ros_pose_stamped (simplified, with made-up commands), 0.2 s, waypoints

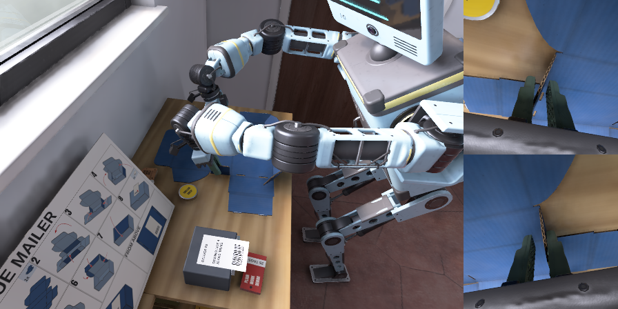R 569 -110 43, -38 10 -92, -9 -99 -6, 16. L 588 119 44, -39 -3 -92, -9 -99 7, 16. Base. Camera 569 749 719, -3 -72 -70, -100 0 4
right_pose: {position: {x: 0.5687, y: -0.1100, z: 0.0433}, orientation: {x: -0.979, y: 0.039, z: 0.197, w: 0.041}}
right_gripper: {position: 0.0165}
left_pose: {position: {x: 0.5878, y: 0.1189, z: 0.0438}, orientation: {x: 0.978, y: -0.052, z: -0.199, w: 0.026}}
left_gripper: {position: 0.0161}
base: {forward: 0.0000, left: 0.0000, turn_left: 0.000}

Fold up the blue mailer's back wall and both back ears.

right_pose: {position: {x: 0.5696, y: -0.1080, z: 0.0415}, orientation: {x: -0.978, y: 0.039, z: 0.205, w: 0.026}}
right_gripper: {position: 0.0163}
left_pose: {position: {x: 0.5883, y: 0.1169, z: 0.0423}, orientation: {x: 0.977, y: -0.052, z: -0.205, w: 0.012}}
left_gripper: {position: 0.0160}
base: {forward: 0.0002, left: 0.0000, turn_left: 0.000}
